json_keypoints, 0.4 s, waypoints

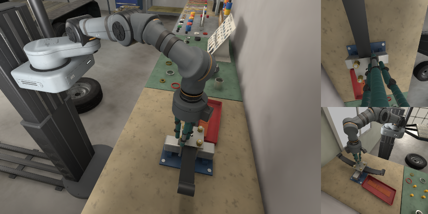R 640 -145 161, -1 0 -100, -81 -59 1, 28. Base. Camera 633 -539 669, -14 72 -68, 98 21 2
{"arm": {"points": [641.3, -144.6, 281.4, 659.3, -130.7, 161.1, 620.6, -159.0, 161.6]}, "base": [0.0, 0.0, 0.000]}

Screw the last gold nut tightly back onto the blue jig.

{"arm": {"points": [641.4, -143.5, 282.0, 641.0, -119.6, 161.9, 638.9, -167.5, 162.0]}, "base": [-0.2, 0.0, 0.000]}
